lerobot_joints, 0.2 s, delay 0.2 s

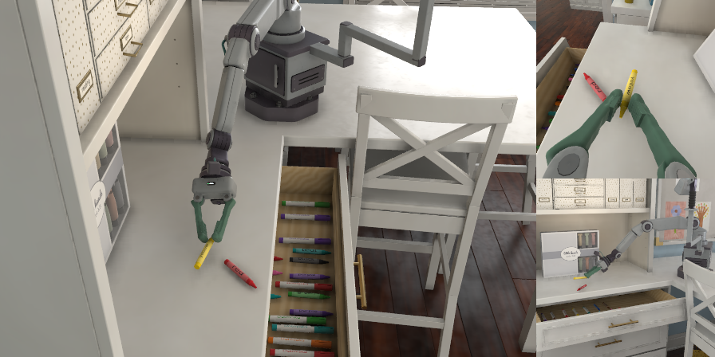R joints -32 89 50 -35 -20 -143, 576 415 946, 60 61 -52, 64 -75 -16, 12. Camera 1108 1200 1727, -54 -62 -56, -75 66 0
{"j1.pos": -32.3, "j2.pos": 88.6, "j3.pos": 49.8, "j4.pos": -35.5, "j5.pos": -19.9, "j6.pos": -142.6, "grip.pos": 12}

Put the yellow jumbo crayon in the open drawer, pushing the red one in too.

{"j1.pos": -30.9, "j2.pos": 93.6, "j3.pos": 42.4, "j4.pos": -57.3, "j5.pos": -22.8, "j6.pos": -126.4, "grip.pos": 8}
